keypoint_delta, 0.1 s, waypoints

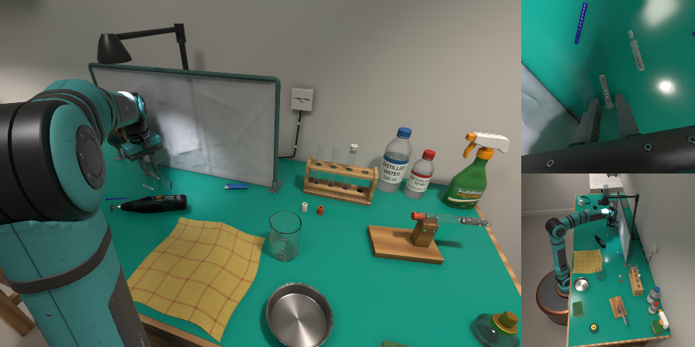R -379 481 742, 3 100 4, -66 5 -75, 22. Camera 1362, 0 56 83, 100 0 0

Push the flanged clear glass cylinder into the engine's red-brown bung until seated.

R504515502500500500500500500
